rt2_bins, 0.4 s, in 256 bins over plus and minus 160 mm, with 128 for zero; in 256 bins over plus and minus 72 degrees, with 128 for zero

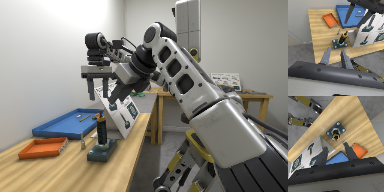R 459 58 252, 1 2 -100, 70 72 2, 52. L 376 201 271, 52 -44 -73, -65 -76 0, 32. Base. Camera 343 614 364, -12 -97 -20, -99 12 0

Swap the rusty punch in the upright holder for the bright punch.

0 130 132 116 127 129 124 135 128 128 128 128 128 128 181 128 128 128
